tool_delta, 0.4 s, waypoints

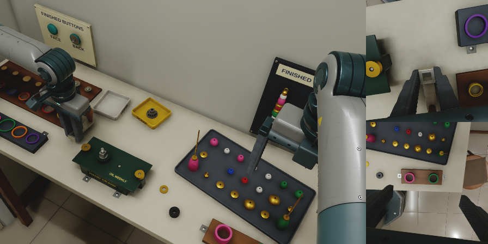R 230 529 313, 0 100 0, 83 0 -55, 128. L -266 798 620, 0 100 0, -88 0 47, 28. Camera 822, 5 76 65, 100 -7 0

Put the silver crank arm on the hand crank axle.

R499500500500500500500 L501498428500500499490
